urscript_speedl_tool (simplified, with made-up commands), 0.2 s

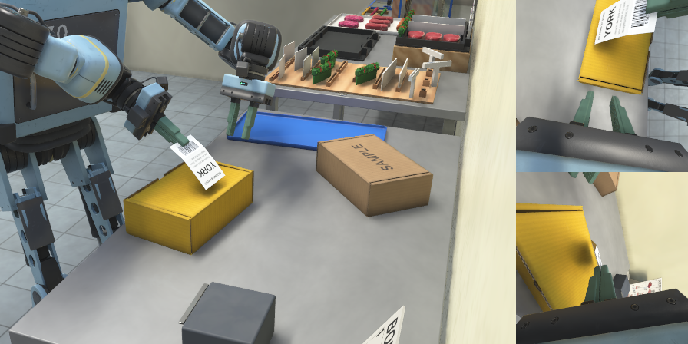R -148 487 1133, 75 53 -40, 47 -85 -25, 0. L -34 509 1247, -20 91 -36, -88 -1 48, 29. Base. Camera 659, 1 44 90, 100 -2 0

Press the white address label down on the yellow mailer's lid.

right: speedl(in_tool([-0.005, -0.036, 0.027, 0.00, 0.00, 0.00]), a=5)
right: rq_move(254)
left: speedl(in_tool([0.000, 0.000, 0.000, 0.00, 0.00, 0.00]), a=5)
left: rq_move(188)
set_base([0.000, 0.000, 0.00])
